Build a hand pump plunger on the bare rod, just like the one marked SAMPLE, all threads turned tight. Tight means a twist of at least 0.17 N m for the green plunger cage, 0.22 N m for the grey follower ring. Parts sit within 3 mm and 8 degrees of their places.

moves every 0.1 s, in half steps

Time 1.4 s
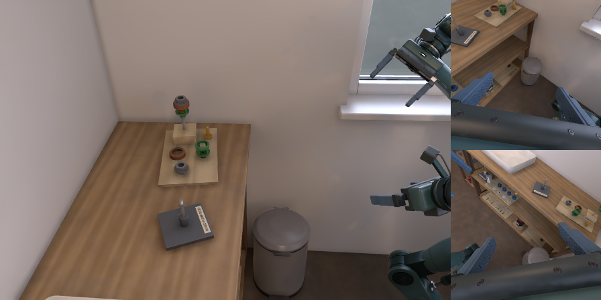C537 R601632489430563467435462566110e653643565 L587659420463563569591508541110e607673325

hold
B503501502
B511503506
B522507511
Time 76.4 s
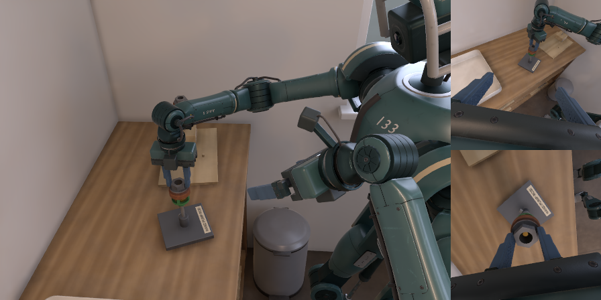C537 R458679453500600500599500486045e514639501 L515612382446563556576508564110e561626296

R500502500501502498500
hold
hold
hold
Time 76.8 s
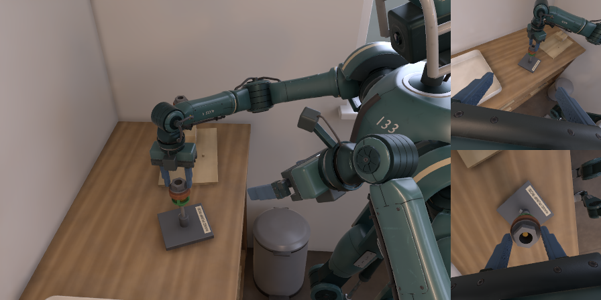C537 R458679453501600500599499485050e514639501 L515612382446563556576508564110e561626296

R500498500500468500500
R500498500500434500500
R500500500497406500500
R500500500497390500500
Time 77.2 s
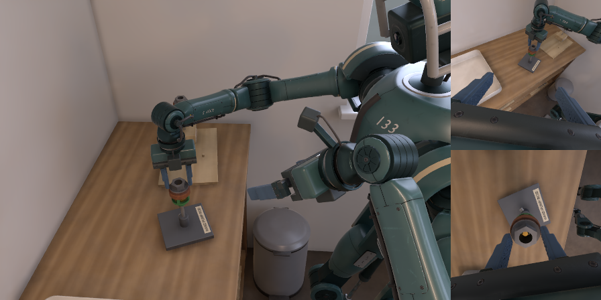C537 R458679453500600500599500516050e514638502 L515612382446563556576508564110e561626296

R500500500500384500500
R500498500500380500500
R500500500500382500500
R500500500500382500500
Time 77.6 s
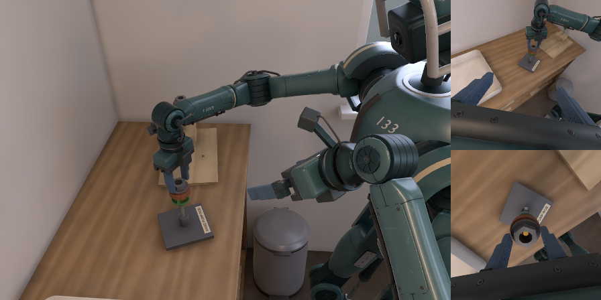C537 R458679453500600500544500590050e513635503 L515612382446563556576508564110e561626296

R498500499498380499500
R500498500498382499500
R500500500500382500500
R500500500500382500500
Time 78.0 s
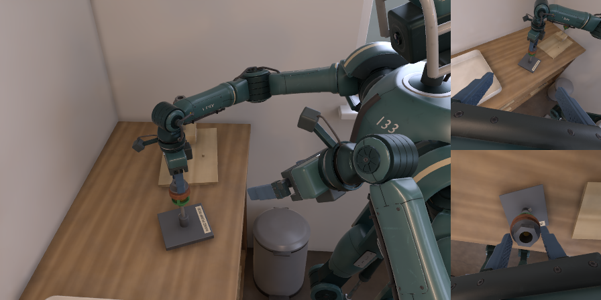C537 R458679453500600500460500592050e513632504 L515612382446563556576508564110e561626296

R500500500498380499500
R500500500498382499500
R500500500500382500500
R500500500500380500500
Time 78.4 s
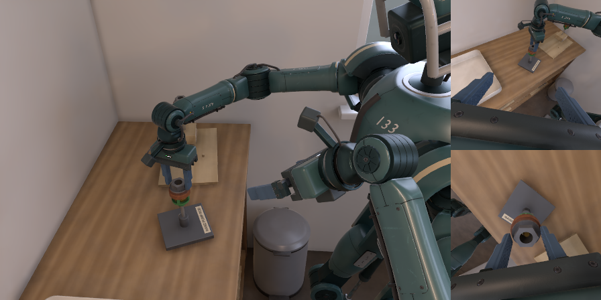C537 R458679453500600500404500529050e513630504 L515612382446563556576508564110e561626296

R500500500500382500500
R500500500498380499500
R500500500498380499500e500500500
R500500500500380500500
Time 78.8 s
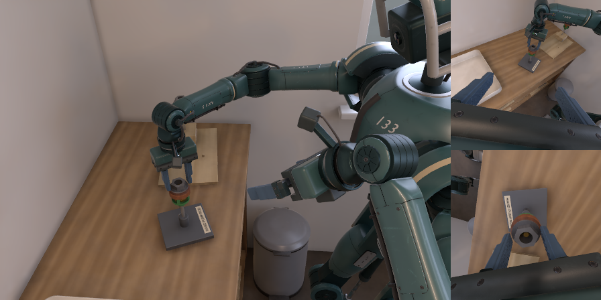C537 R458679453500600500416500446050e513629505 L515612382446563556576508564110e561626296

R500500500500380500500
R500500500500380500500
R500500500500382500500
R500500500501386498500
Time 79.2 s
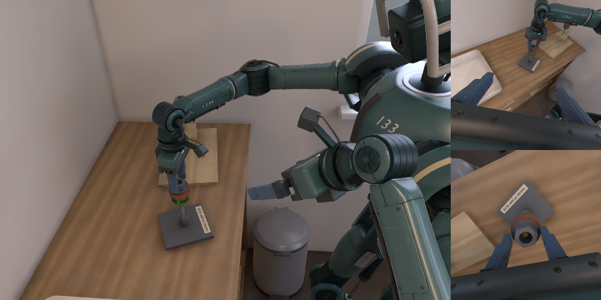C537 R458679453499600500487500401050e513628505 L515612382446563556576508564110e561626296

R500500500501408498500
R500500500500438500477
R500500500500468500500
hold
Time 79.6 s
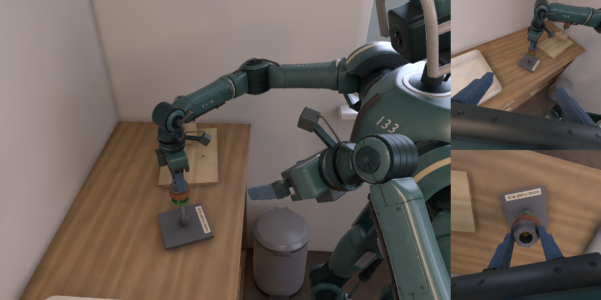C537 R458679453500600500536500407040e513627505 L515612382446563556576508564110e561626296

hold
hold
R500500500500500500500
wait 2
R498500499500532500500
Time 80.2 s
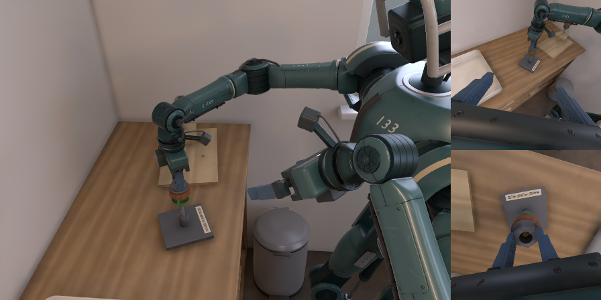C537 R458679453500600500535500406035e513627505 L515612382446563556576508564110e561626296

R498500499500566500500
R500500500500594500500
R500500500500610500500
R500500500500616500500
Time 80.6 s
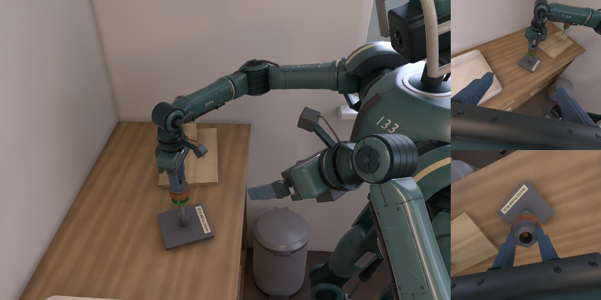C537 R458679453500600500465500406035e513627505 L515612382446563556576508564110e561626296

R500500500502618501500
R500500500502620501500
R500500500502620501500
R500500500502620501500e501512498
